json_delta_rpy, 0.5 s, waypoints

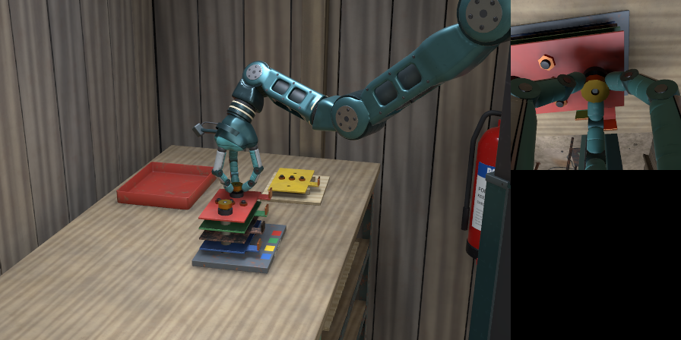R 322 -478 983, 0 0 -100, -98 -20 0, 23, tips 0 -21 151, 17 10 151, -17 10 151. Base. Camera 1003 840 1555, -45 -82 -34, -87 48 0

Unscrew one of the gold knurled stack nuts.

{"arm": {"position": {"x": 1.2, "y": 0.1, "z": 0.4}, "rotation": {"roll": 0.0, "pitch": 0.1, "yaw": -23.2}, "grip": 0.17, "thumb": {"thumb_x": 0.0, "thumb_y": -2.2, "thumb_z": 0.2}, "index": {"index_x": 1.0, "index_y": 0.0, "index_z": 0.0}, "middle": {"middle_x": -1.0, "middle_y": 0.0, "middle_z": 0.0}}}
